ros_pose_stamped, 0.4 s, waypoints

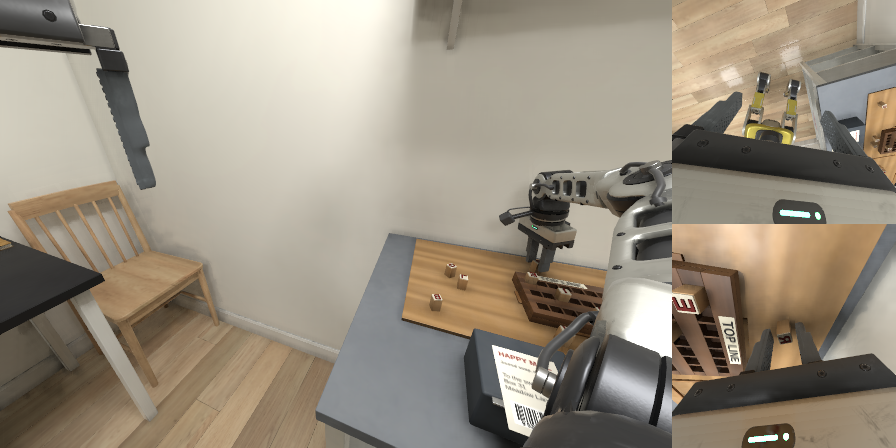R 195 -787 40, -11 -14 -98, 79 -61 0, 32. L 341 5 356, 0 0 -100, 0 -100 0, 110. Base. Camera 112 -57 397, 71 -56 -43, -62 -78 0
right_pose: {position: {x: 0.1949, y: -0.7871, z: 0.0398}, orientation: {x: 0.895, y: 0.438, z: -0.080, w: 0.039}}
right_gripper: {position: 0.0319}
left_pose: {position: {x: 0.3412, y: 0.0051, z: 0.3561}, orientation: {x: 1.000, y: 0.000, z: 0.000, w: 0.000}}
left_gripper: {position: 0.1100}
base: {forward: 0.0000, left: 0.0000, turn_left: 0.000}

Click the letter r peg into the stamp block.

right_pose: {position: {x: 0.1949, y: -0.7871, z: 0.0408}, orientation: {x: 0.894, y: 0.438, z: -0.080, w: 0.039}}
right_gripper: {position: 0.0089}
left_pose: {position: {x: 0.3412, y: 0.0052, z: 0.3561}, orientation: {x: 1.000, y: 0.000, z: 0.000, w: 0.000}}
